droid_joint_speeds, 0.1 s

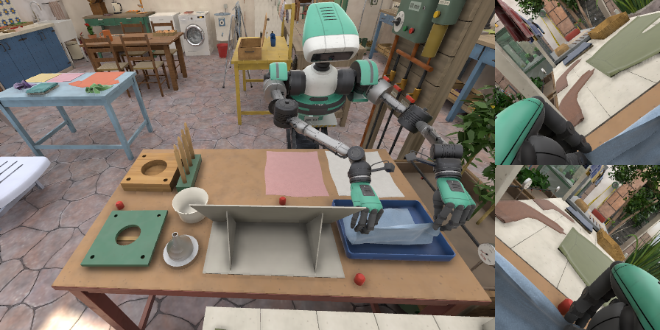R joints 101 0 -92 42 -141 49 -121, 799 16 94, 37 -7 -93, 93 6 37, 0, tips 14 35 124, 20 48 124, 4 51 124, -13 46 122, -28 49 109. L joints 83 33 -54 62 52 -45 17, 797 217 112, 34 -12 -93, -93 13 -36, 0, tips 12 -45 124, 22 -52 126, 3 -52 127, -13 -47 122, -27 -49 109. Torso joints 162. Base. Camera 1224 -306 696, -77 -4 -63, -2 100 -3

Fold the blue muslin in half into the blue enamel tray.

[0.02, 0.20, -0.01, 0.41, 0.06, 0.24, 0.04, 1.00, 0.000, 0.000, 0.000, 0.000, 0.000, 0.000, 0.000, 0.000, 0.000, 0.000, 0.000, 0.000, 0.000, 0.000, 0.000, -0.09, 0.15, 0.01, 0.33, 0.00, -0.26, 0.18, 0.99, 0.000, 0.000, 0.000, 0.000, 0.000, 0.000, 0.000, 0.000, 0.000, 0.000, 0.000, 0.000, 0.000, 0.000, 0.000, 0.000, 0.000, 0.000, 0.00]
